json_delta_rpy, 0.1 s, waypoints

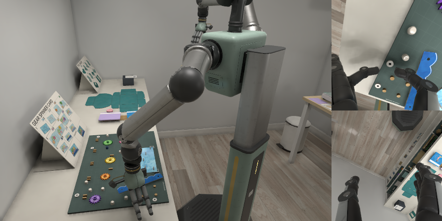R 557 -404 488, 0 0 -100, 0 100 0, 126, tips 0 -75 145, 23 74 147, 0 74 147, -23 74 147. L 46 606 31, -5 2 -100, 97 -26 -5, 30, tips 0 25 129, 23 -102 130, 0 -23 130, -23 -102 130. Base. Camera -521 988 744, 65 -63 -42, -69 -72 1

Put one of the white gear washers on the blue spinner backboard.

{"right": {"position": {"x": 0.1, "y": -0.2, "z": 0.0}, "rotation": {"roll": 0.1, "pitch": -0.1, "yaw": 0.0}}, "left": {"position": {"x": 6.4, "y": 1.0, "z": -15.8}, "rotation": {"roll": 0.2, "pitch": 0.0, "yaw": -0.1}, "grip": 0.16, "thumb": {"thumb_x": 0.0, "thumb_y": -4.9, "thumb_z": 0.0}, "index": {"index_x": 0.0, "index_y": -0.3, "index_z": -0.2}, "middle": {"middle_x": 0.0, "middle_y": 6.2, "middle_z": 0.0}, "ring": {"ring_x": 0.0, "ring_y": -0.3, "ring_z": -0.2}}, "base": {"forward": -0.1, "left": -0.5, "turn_left": 0.0}}
